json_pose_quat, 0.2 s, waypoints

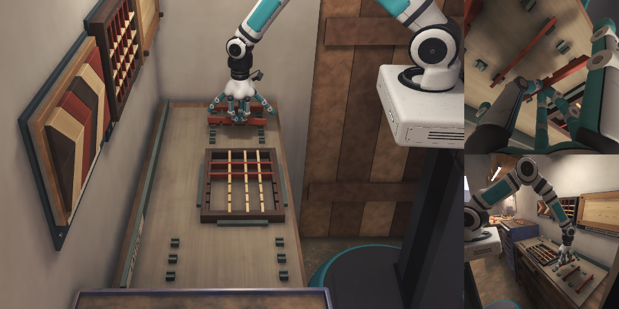R 573 -180 88, 0 0 -100, 2 100 0, 3, tips 0 -10 146, 106 -34 135, 6 8 146, -5 8 146, -106 -34 135. Base. Camera 463 1218 881, 8 -83 -56, -100 -9 -1
{"arm": {"position": [0.573, -0.180, 0.088], "rotation": [0.001, -0.012, -1.000, 0.000], "gripper": 0.003, "thumb": [0.000, -0.010, 0.146], "index": [0.106, -0.034, 0.135], "middle": [0.006, 0.008, 0.146], "ring": [-0.005, 0.008, 0.146], "little": [-0.106, -0.034, 0.135]}, "base": [0.000, 0.000, 0.000]}

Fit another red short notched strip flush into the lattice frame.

{"arm": {"position": [0.570, -0.146, 0.098], "rotation": [0.001, -0.178, -0.984, 0.000], "gripper": 0.017, "thumb": [0.000, 0.018, 0.124], "index": [0.100, -0.032, 0.140], "middle": [-0.008, -0.012, 0.128], "ring": [0.010, -0.014, 0.127], "little": [-0.100, -0.032, 0.140]}}
